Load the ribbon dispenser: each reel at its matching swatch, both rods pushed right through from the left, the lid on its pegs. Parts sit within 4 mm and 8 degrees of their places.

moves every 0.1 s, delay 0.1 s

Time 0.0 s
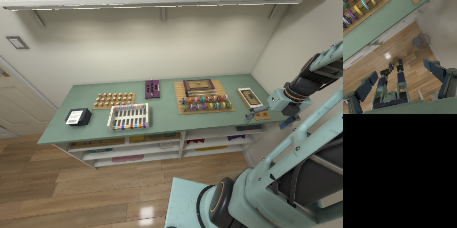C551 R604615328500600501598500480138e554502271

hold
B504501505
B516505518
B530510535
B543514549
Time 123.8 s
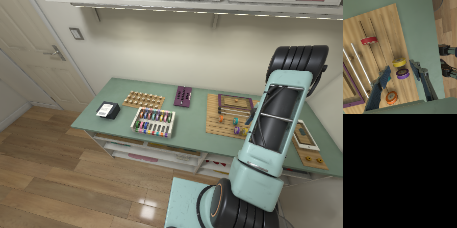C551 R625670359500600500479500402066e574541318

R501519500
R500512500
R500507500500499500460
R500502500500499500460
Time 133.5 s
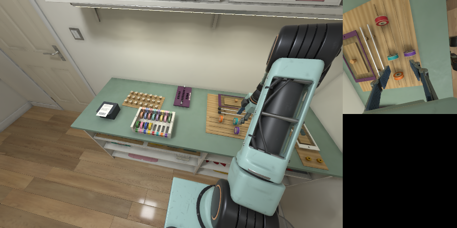C551 R616656371503599515480516403066e567530312

R553504501501500499500
R552508501501500499500
R550511501
R548515500501501499500
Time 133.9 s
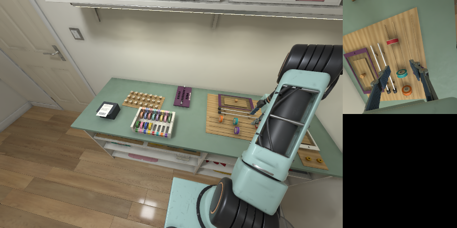C551 R638659371503599516480516403066e581541314

R543518501
R534517501
R523513501
R511506500
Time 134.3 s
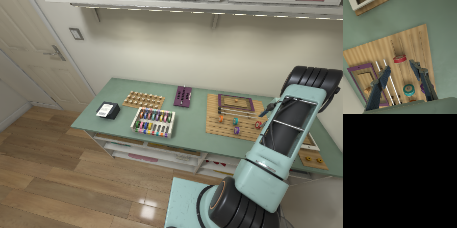C551 R654666372503599516479517404066e591553314

R503502500
hold
hold
R500508501
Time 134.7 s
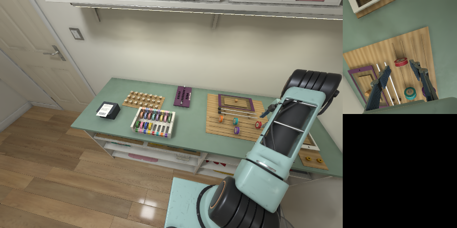C551 R654666372504599517479517404066e591553314

R500517502500499500500
R500521501
R500519501
R499513500
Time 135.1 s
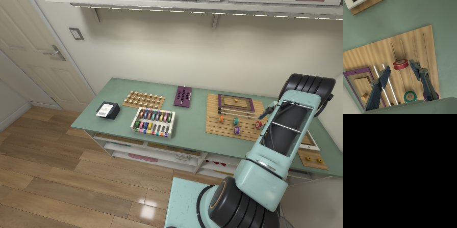C551 R654674372503599517480517403066e593559316

R500507500501500500460
R500502499501500500460
R500500499500500500460
R500499500500500500460
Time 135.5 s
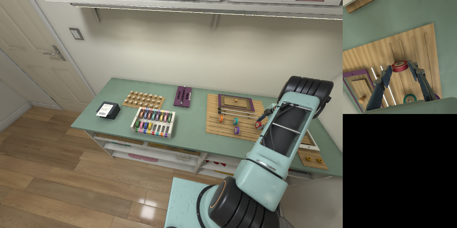C551 R654676372503598517480518404052e594559316

R500500500500500500490
R500500500500500500490
R500500500500500500490
hold
R500500500
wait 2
R500484500
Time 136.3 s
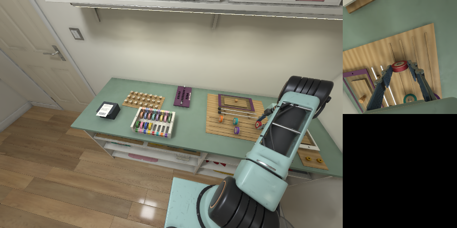C551 R654676372503598517480518404052e594559316

R499468500
R492457500
R482456500499500500500
R467466499
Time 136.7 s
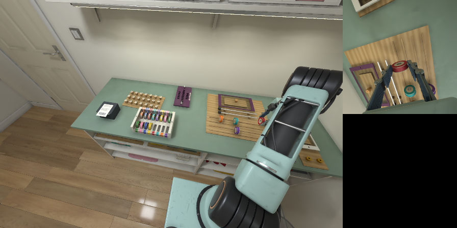C551 R650659372504598518480518404052e588547313

R455480498
R448491499
R446496499
R446500498
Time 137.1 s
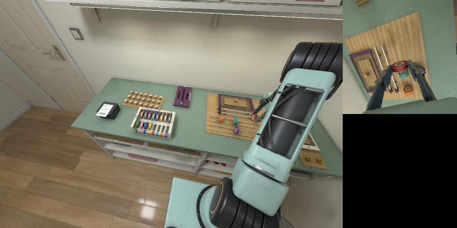C551 R629654371504598517480518404052e574533312

R446500498498499501500
R446500499
R446500499
R446500498
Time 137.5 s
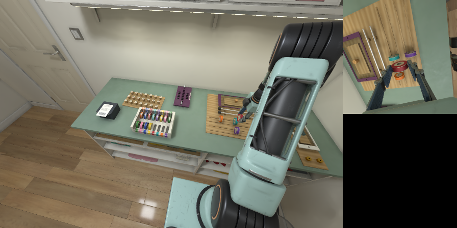C551 R605654370504599516481516403052e561525310

R447499498499500501500
R446500499
R446500499
R447500498499499501500
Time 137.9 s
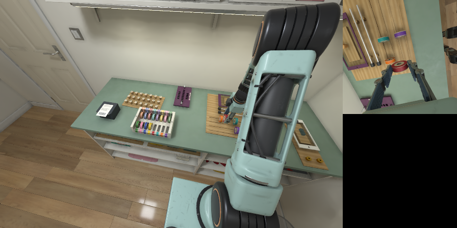C551 R581654369503599515480516403052e548520308

R447500499
R447500499499500500500
R447500499499500500500
R446500498
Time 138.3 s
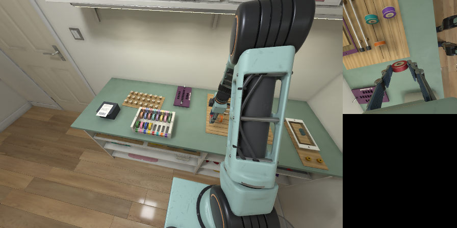C551 R558654368503599514481514403052e534518306

R447500498499500501500
R446500498498499501500
R447500499
R447500499
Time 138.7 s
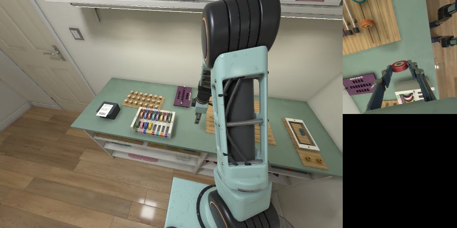C551 R534654367502599512482513403052e521518303

R446500499
R446500499
R446500499499500501500
R447500498
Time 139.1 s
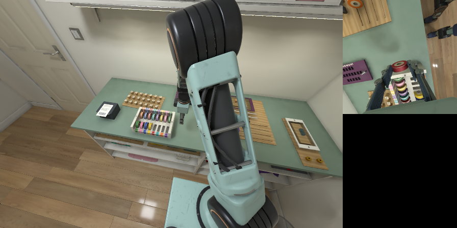C551 R510654366502599512481512402052e508520299

R446501498
R446501499500499501500
R447502499
R450503499
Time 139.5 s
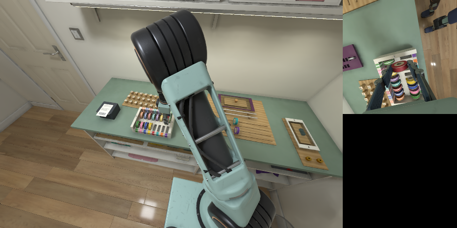C551 R486654365501599511482511402052e496524296

R455504499
R464504499
R475503499
R487502499
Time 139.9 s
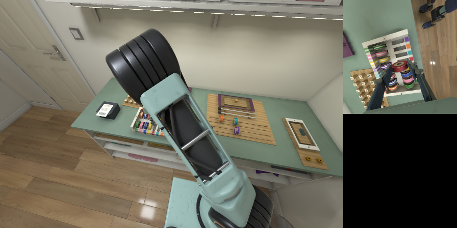C551 R470656364501599511482511402052e488528294

hold
hold
hold
R501508500
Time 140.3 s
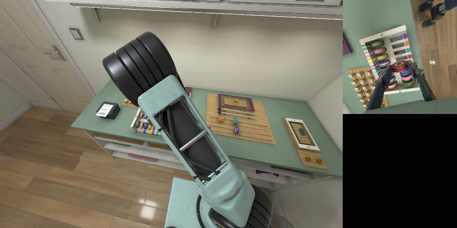C551 R469656364500599511482511402052e488529294

R500516500
R500522501
R500523500
R500520499
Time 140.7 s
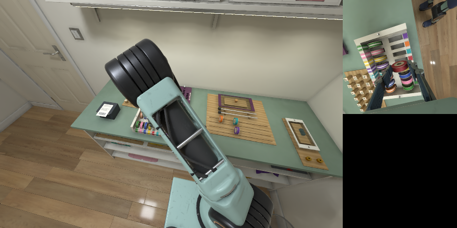C551 R469665364501599511482511402052e486533297

R500515500
R500512500
R500510500
R500511500
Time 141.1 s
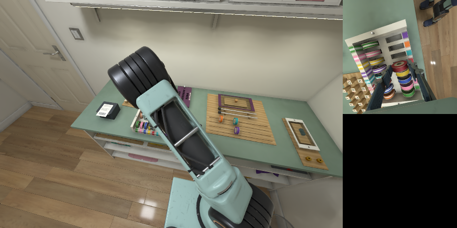C551 R469671364501599511482511402052e485537300

R500512500
R500509500
R500505500500500500510
R500502500500500500507
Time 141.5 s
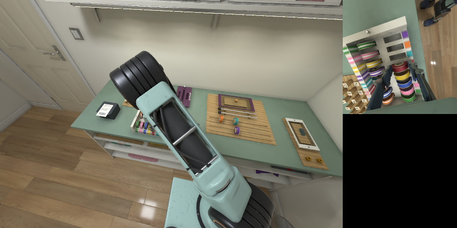C551 R469675364501599511482511402054e484539301

R500500500
R500499500
hold
hold
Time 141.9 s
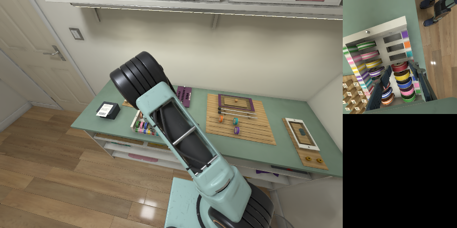C551 R469675364501599511482511402059e484539301

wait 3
R500485500
R501468500500500500507
R507457501
R516458501
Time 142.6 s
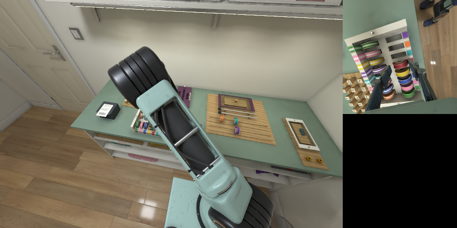C551 R470665364500599511482511402063e487532297

R532469503
R546485504
R553496506
R553500506
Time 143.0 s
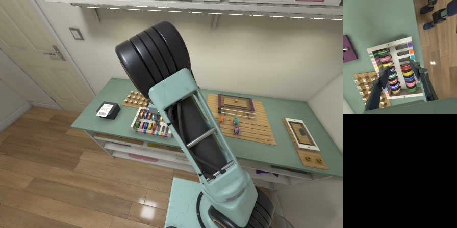C551 R486654366500599511482511402066e498523297

R552501505500501499500
R553501505
R553500505
R552500505499500500500
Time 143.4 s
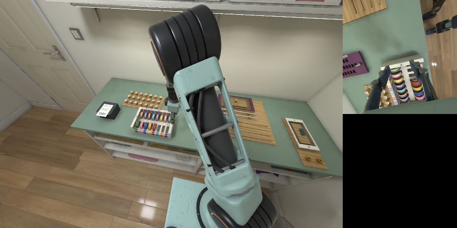C551 R509654369501599511481511402066e510521302

R554501505
R554501505500501499500
R553501505
R552501505
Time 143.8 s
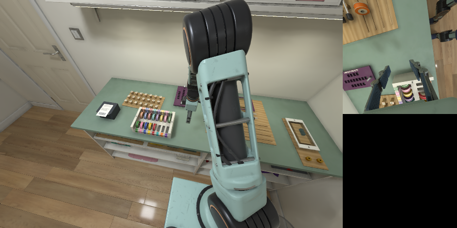C551 R533655371501599511481511402066e522521306

R554501505500501500500
R554501505
R553501505
R553501506
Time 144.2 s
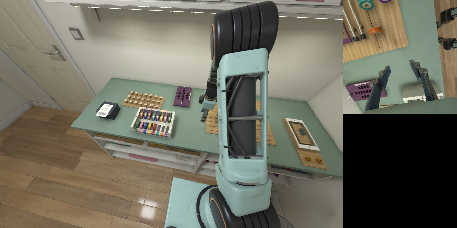C551 R556655374501599511480511403066e535522311

R553501505
R552501505
R552501505500501499500
R553504505
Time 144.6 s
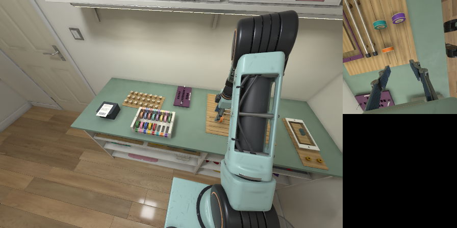C551 R580655377501599511480511403066e547527315

R552508505
R551511505
R549515505
R543517504
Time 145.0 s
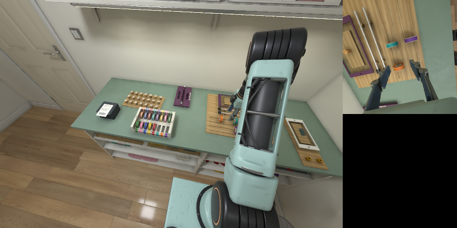C551 R603659379502599510480510403066e561536320

R534516503
R523512503
R512507502
hold
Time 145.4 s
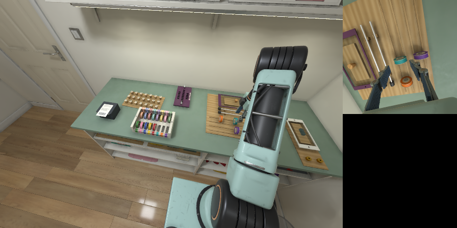C551 R616665381502599510480510403066e568543322

R500500500500501500500
hold
hold
R499510499
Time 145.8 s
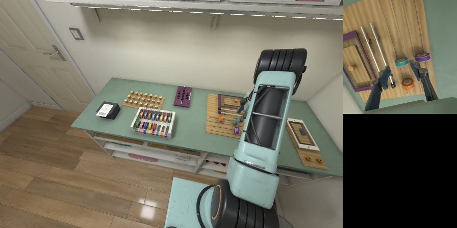C551 R616666381502599510479510403066e568543322

R498519498500499500500
R499523498
R500518500
R500513500
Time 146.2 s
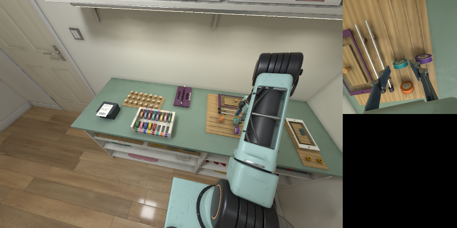C551 R616673380502599510480510403066e570548324

R500507500500500499460
R500502500500500499460
R499499500500500500460
R500499500500500500460
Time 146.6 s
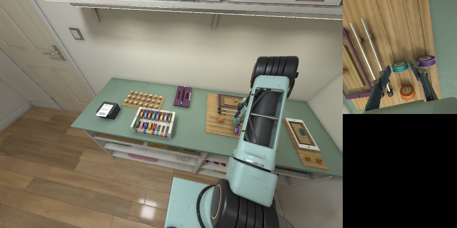C551 R616676380503599510480510403054e570549325

R500500500500500500490
R500500500500500500490
R500500500500500500490
hold
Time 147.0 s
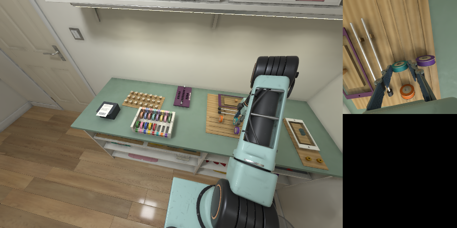C551 R616676380502599510480510403052e570549325

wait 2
R500484500
R498468500
R491456499
R482455498
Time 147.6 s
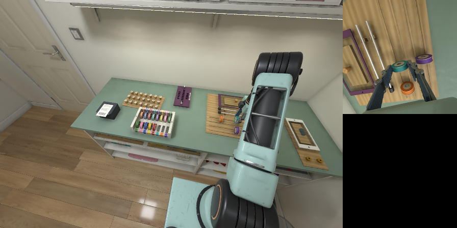C551 R615667380503599510480511403052e567541321

R467465497
R455480495
R448491495
R447498494
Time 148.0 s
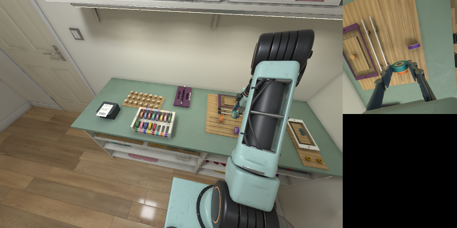C551 R599654378503599511480511403052e554529316

R446500494500499501500
R446500494
R446500494
R446500494
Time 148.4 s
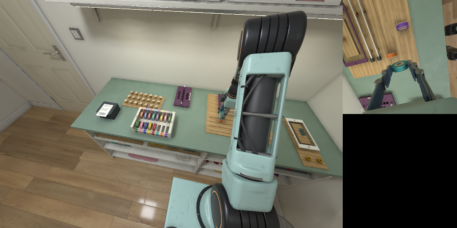C551 R575654375502599511480511403052e541523312

R446500494
R446500494
R446500495
R446500494
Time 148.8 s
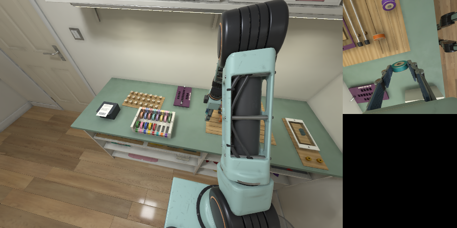C551 R551654372502599511480511403052e528520308

R446500494500499501500
R445500494
R446500494
R446500494
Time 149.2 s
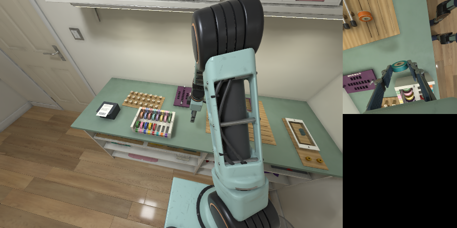C551 R527654369501599511481511402052e516519303

R446500495500499500500
R447500495
R446501494
R445502494
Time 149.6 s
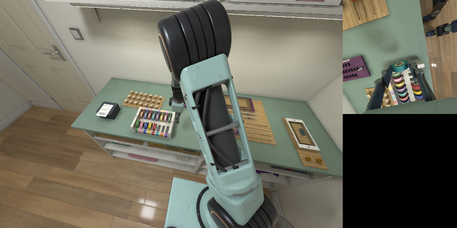C551 R503654366502599511482511402052e504521298

R448504494
R453504495
R464504496
R476503498
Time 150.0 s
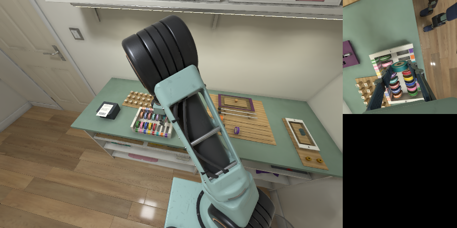C551 R482655363502599510482511402052e493525295

R488502499
hold
R500500500
hold
